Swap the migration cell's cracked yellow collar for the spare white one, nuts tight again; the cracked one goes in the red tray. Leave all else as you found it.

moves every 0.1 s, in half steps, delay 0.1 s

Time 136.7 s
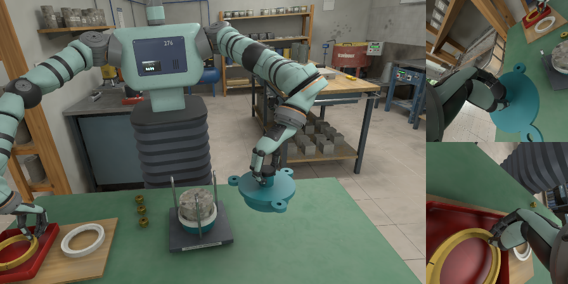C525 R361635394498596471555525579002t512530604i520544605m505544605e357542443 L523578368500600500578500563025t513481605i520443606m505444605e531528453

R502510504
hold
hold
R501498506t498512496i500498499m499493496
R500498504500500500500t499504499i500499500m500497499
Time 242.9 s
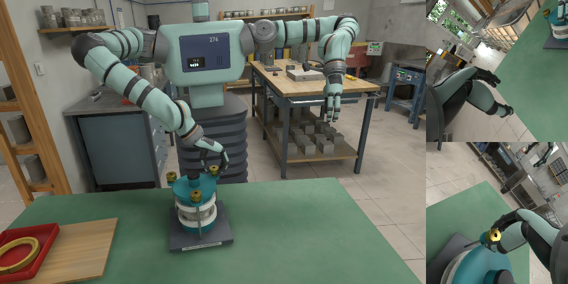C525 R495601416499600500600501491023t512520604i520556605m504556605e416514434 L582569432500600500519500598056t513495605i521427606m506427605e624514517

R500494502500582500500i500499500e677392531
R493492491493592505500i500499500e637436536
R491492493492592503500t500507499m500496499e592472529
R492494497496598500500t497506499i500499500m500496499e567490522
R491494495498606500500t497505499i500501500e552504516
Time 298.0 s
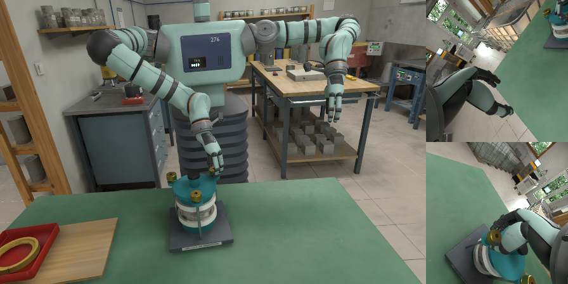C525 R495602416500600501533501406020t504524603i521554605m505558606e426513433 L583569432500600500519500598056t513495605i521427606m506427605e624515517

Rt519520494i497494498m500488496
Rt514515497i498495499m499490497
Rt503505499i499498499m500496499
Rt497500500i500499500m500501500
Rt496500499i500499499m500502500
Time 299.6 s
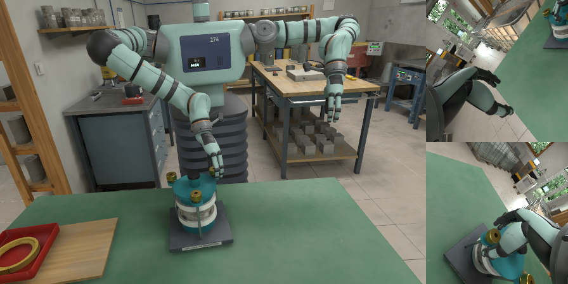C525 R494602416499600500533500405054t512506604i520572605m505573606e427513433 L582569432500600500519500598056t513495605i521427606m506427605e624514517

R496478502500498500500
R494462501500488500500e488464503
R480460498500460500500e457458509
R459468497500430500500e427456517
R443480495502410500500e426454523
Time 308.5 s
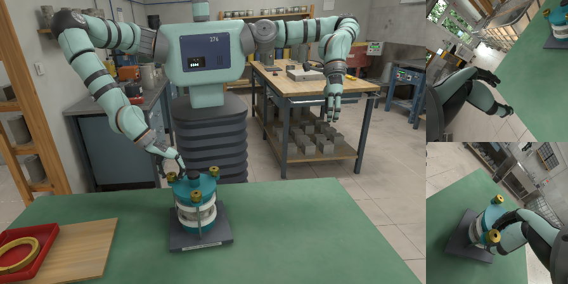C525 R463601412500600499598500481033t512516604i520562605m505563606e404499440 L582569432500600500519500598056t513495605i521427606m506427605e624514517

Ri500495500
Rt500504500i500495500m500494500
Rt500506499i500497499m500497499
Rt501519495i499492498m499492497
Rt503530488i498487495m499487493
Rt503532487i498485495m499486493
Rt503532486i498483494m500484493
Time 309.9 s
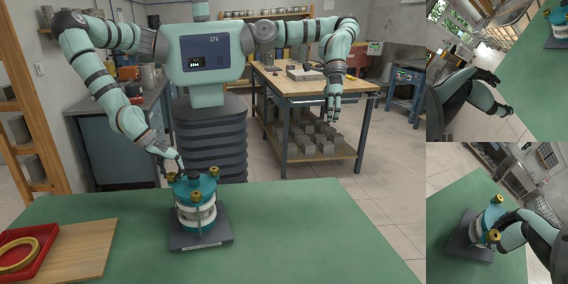C525 R463601412500600500597500476022t513521604i520555605m505556605e403499440 L582569431500600500519500598056t513495605i521427606m506427605e624514517

R500498500500556500500
R500496500500576500500e473526509
R498496498500590498500t507525491m499488495e477532507
R498498498498594498500t510527491i498490497m499487495
R498498500498588500500t513528489i498489496m499486494e509534491
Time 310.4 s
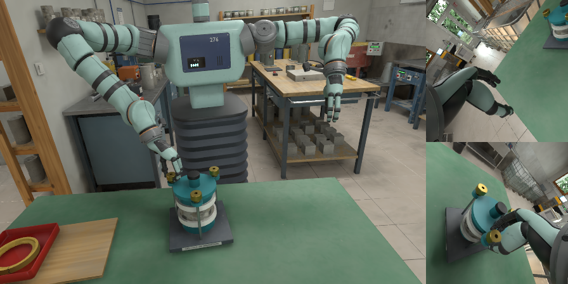C525 R463601412500600501568501427021t505522604i521553605m506557605e398504442 L582569432500600500519500598056t513495605i521427606m506427605e624515517

R498496502498554500500t516526490
R500496504498518502500t517523492i497490497m499489496
Rt519520493m499490496
Rt520519494i496491497m500491497
R500496504500502500500t514513497i498493498m500494498
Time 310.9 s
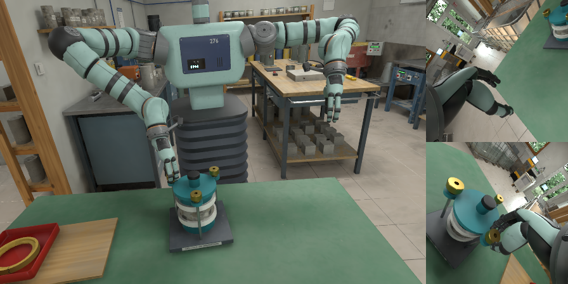C525 R463601411500600500533500406018t502524603i522554605m505555605e399509441 L582569431500600500519500598056t513495605i521427606m506427605e624515517

R498496502t505505499i499497499m500498499
R496496500t499500500i500499500m499500500
Rt499499500i500501500m500501500
Rt499498500m500502500
Rt500498500i500502500m500503500
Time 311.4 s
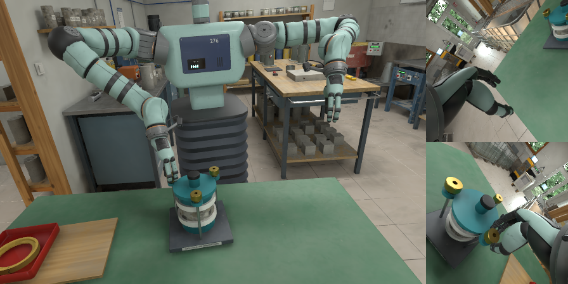C525 R463601411500600500532500405021t502522603i522557606m505556605e399509441 L582569431500600500519500598056t513495605i521427606m506427605e624515517

R498494502t502494500i500505499m500506500
R498476502t506489501i500511499m500511500
R496452502t508485501i499515500m500515500
R490424499t507483501i498517500m500517500e488438518
R479406494t505486501i498513500m500514500e475420531
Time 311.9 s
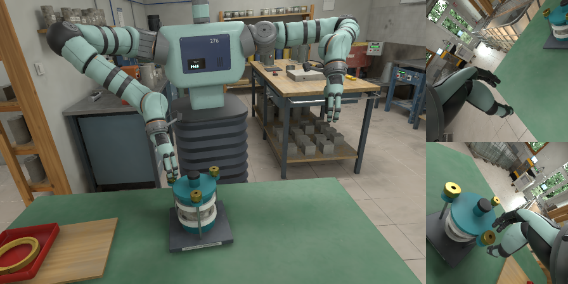C525 R462596411500600500532500405042t507512604i522567605m505567605e398505442 L582569431500600500519500598056t513495605i521427606m506427605e624515517

R448416484i499508500m500508500e455432548
R417440476t502496500e441454559
R404454469
R401466467e444490557
R412476470e450504550
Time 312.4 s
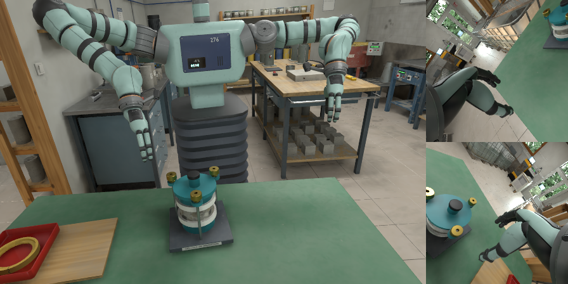C525 R446577406500600500532500405070t512498605i520581605m505581605e385489456 L582569432500600500519500598056t513495605i521427606m506427605e624514517

R427480476e464506538
R446482482e475504529
R464486488
R481492496
hold
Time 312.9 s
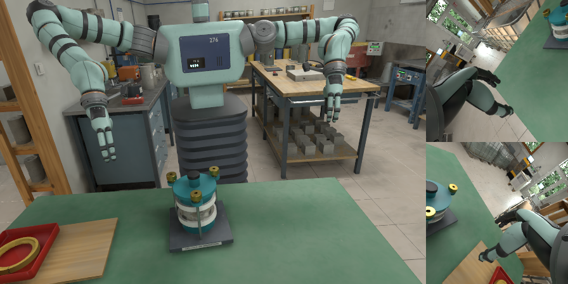C525 R428572399500600500532500405070t512498604i520581605m505581605e375490466 L582569432500600500519500598056t513495605i521427606m506427605e624515517

R498498502
hold
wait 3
R502498504
hold
R500496502
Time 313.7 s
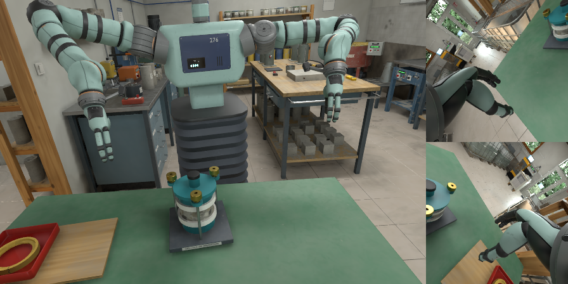C525 R428572399500600500532500405070t512498604i520581605m505581605e375490466 L582569432500600500519500598056t513495605i521427606m506427605e624515517

hold
hold
R498498502
hold
hold
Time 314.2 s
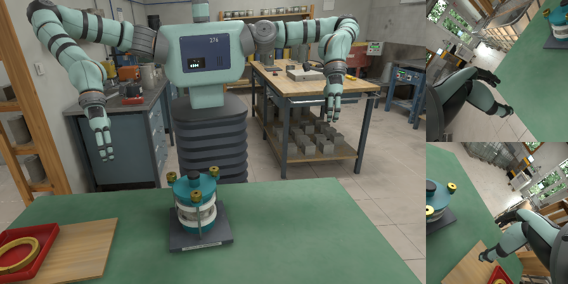C525 R428572399500600500532500405070t512498604i520581605m505581605e375490466 L582569432500600500519500598056t513495605i521427606m506427605e624515517

hold
hold
hold
hold
hold
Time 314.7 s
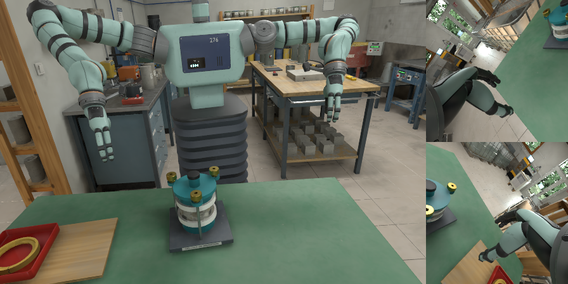C525 R428572399500600500532500405070t512498604i520581605m505581605e375490466 L582569432500600500519500598056t513495605i521427606m506427605e624515517

done
